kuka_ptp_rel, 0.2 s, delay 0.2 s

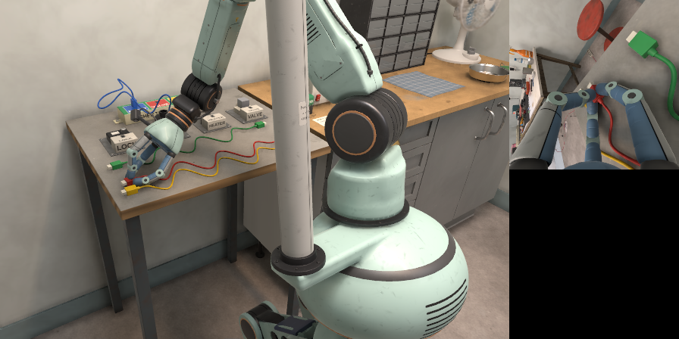R joints -21 26 124 83 49 26, 302 340 824, -15 79 -60, 10 -59 -80, 7, tips 0 -5 143, 14 3 146, -14 5 146. Torso joints 161. Base. Camera -489 557 1317, 70 -49 -52, -56 -83 3

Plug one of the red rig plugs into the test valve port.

PTP_REL {A1 0.02, A2 0.23, A3 -0.02, A4 0.18, A5 -0.02, A6 -0.29}
GRIP(0.0)
